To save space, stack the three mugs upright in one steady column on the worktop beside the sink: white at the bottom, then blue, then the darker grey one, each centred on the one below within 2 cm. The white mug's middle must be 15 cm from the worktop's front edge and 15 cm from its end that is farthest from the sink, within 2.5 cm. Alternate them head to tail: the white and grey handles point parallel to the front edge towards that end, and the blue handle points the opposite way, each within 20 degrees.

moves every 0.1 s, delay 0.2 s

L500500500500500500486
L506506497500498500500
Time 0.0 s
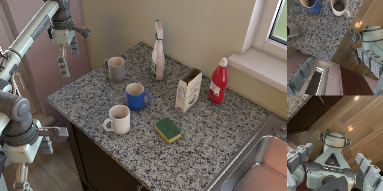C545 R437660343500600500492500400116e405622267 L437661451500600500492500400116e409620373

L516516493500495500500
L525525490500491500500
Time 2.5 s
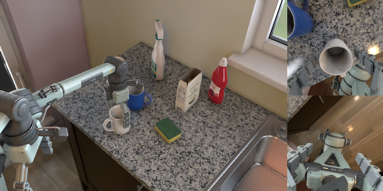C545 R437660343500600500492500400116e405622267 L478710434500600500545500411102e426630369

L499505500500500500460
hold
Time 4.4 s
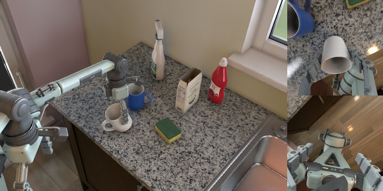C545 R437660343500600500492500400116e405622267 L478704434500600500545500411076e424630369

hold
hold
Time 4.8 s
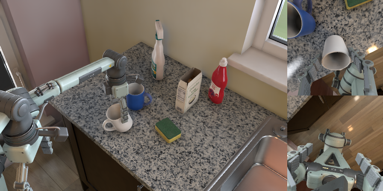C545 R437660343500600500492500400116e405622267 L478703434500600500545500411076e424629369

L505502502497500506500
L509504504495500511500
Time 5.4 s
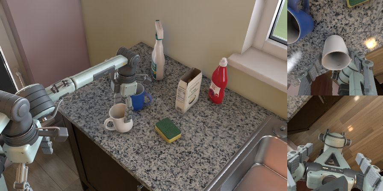C545 R437660343500600500493500400116e405622267 L481704435485599492545500411075e433634377

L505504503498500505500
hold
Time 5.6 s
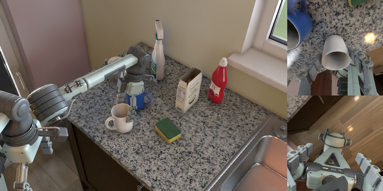C545 R437660343500600500492500400116e405622267 L483705436475596488545500411075e439639382

hold
hold
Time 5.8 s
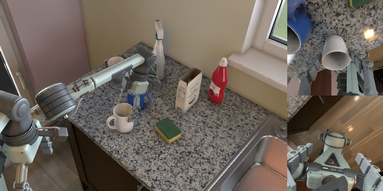C545 R437660343500600500492500400116e405622267 L484705437471594485545500411077e442641386

hold
hold
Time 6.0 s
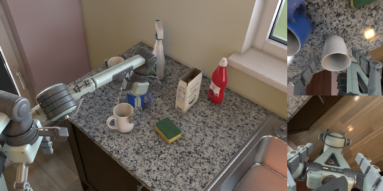C545 R437660343500600500492500400116e405622267 L485706437471595486545500411098e442641386

hold
L495508497
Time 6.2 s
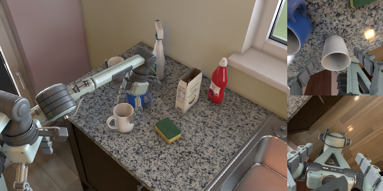C545 R437660343500600500492500400116e405622267 L485706437471595486545501411101e442641385

L491515495
L492517496
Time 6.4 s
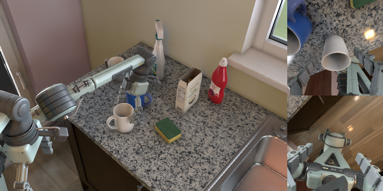C545 R437660343500600500492500400116e405622267 L484706437471595486545501411101e442641385

L496516498499500499460
L498511499499500500460
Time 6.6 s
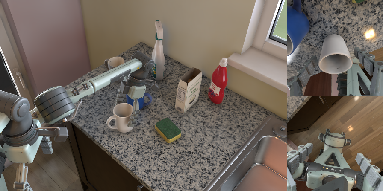C545 R437660342500600500492500400116e405622267 L482710436471595486545501411101e442641383

L499506500500500500460
hold
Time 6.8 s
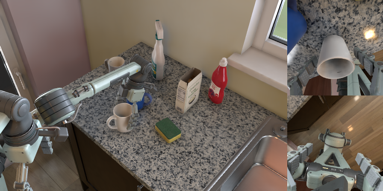C545 R437660343500600500492500400116e405622267 L481713435472595485545499411101e442641382

hold
L500499500500500500460e502503498
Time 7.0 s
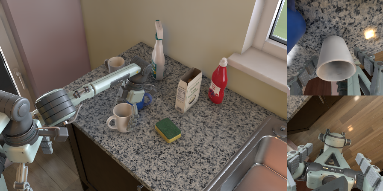C545 R437660343500600500492500400116e405622267 L481714435472595485545500411100e442642382

L500500500500500500460
L500500500500500500460
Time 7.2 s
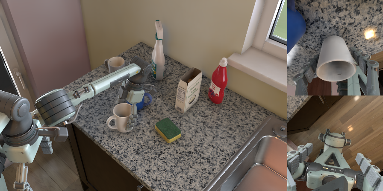C545 R437660343500600500492500400116e405622267 L481714435472595485545500411080e442642381

L500500500500500500490
L500500500500500500490
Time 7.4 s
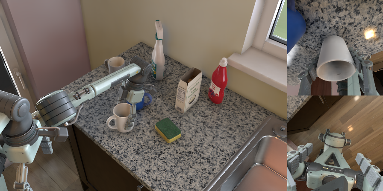C545 R437660342500600500492500400116e405622267 L481714435472595485545500411074e443643381

L500500500500500500490
hold
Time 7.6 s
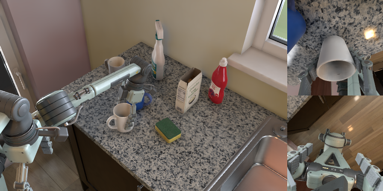C545 R437660343500600500492500400116e405622267 L481714435472595485545500411074e443643381

L500498500
L500489500
L500477500
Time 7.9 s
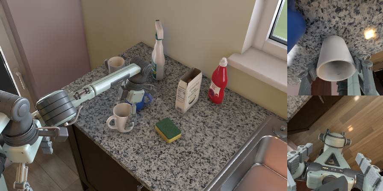C545 R437660343500600500492500400116e405622267 L481714435472595485545500411074e443643381

L500472500
L500474500e494492504
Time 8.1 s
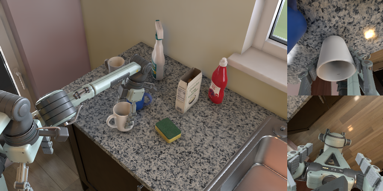C545 R438660343500600500492500400116e405622267 L481711435472595485545500411074e443642381

L500485500e496494504
L500495500
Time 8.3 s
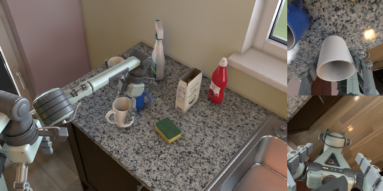C545 R437660343500600500492500400116e405622267 L481705435472595486545500411074e441641381

hold
hold
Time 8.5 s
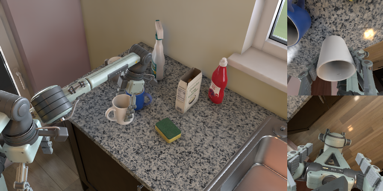C545 R437660343500600500492500400116e405622267 L481702435472595485545500411074e440639382

L492498509500505500500
L484497519500512500500
L482497522500516500500
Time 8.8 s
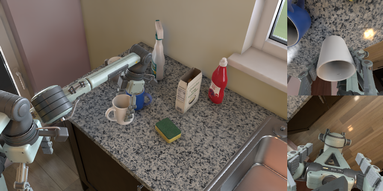C545 R437660343500600500492500400116e405622267 L481702436472595486544500410074e440639382

L483498521500517500500e492492506
L483498521500518501500e491491506
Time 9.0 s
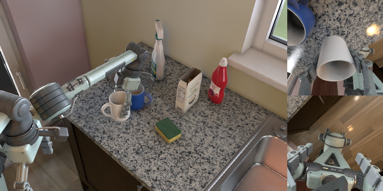C545 R437660343500600500492500400116e405622267 L477702441471595489534499406074e439638383

L483498521501519501500e491491505
L484498521501519500500
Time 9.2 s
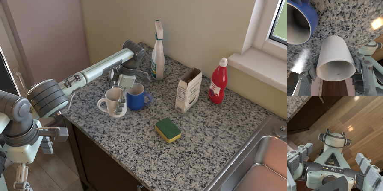C545 R438660342500600500492500400116e405622267 L473702445469595493521499402074e438636384

L484498520500518500500
L484498520500518500500
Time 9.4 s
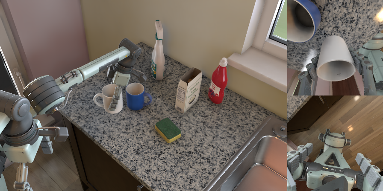C545 R437660343500600500492500400116e405622267 L469702450468595498506500400074e436634386

L483499521500518500500
L483498521501518500500e487489506
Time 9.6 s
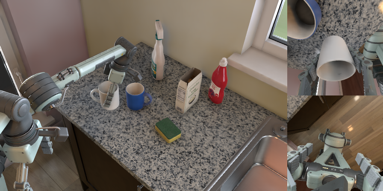C545 R437660343500600500492500400116e405622267 L466701455468595502492499400074e434632387

L484498521501518500500e485488506
L484499520500519500500e486489507
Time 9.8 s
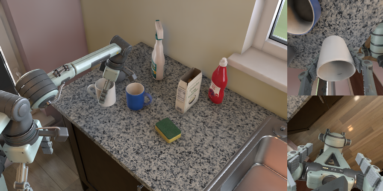C545 R437660343500600500492500400116e405622267 L462701460469595507478499403074e431631387

L484500520500519500500
L484500520501518500500e492495501
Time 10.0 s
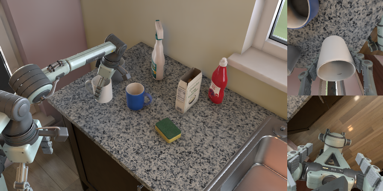C545 R437660343500600500493500400116e405622267 L458701464471595511464500407074e428628389

L484501520501517501500e494497501
L484503520500515501500e491495506
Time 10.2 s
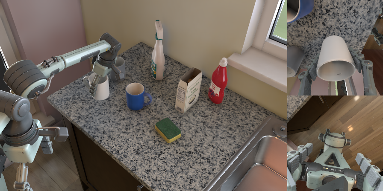C545 R437660343500600500492500400116e405622267 L454702469473595516450500413074e425625391

L484504520500512500500e494496507
L490502512500507500500e498499502
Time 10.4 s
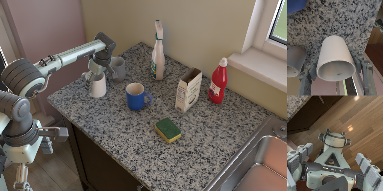C545 R437660342500600500492500400116e405622267 L451702473474595519439500421074e423625391

L497500503
hold
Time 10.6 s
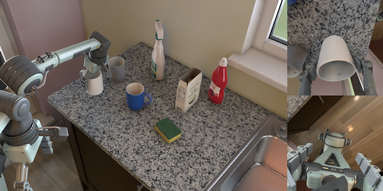C545 R437660343500600500492500400116e405622267 L447703478476595521433500426074e421624393

hold
L501510499
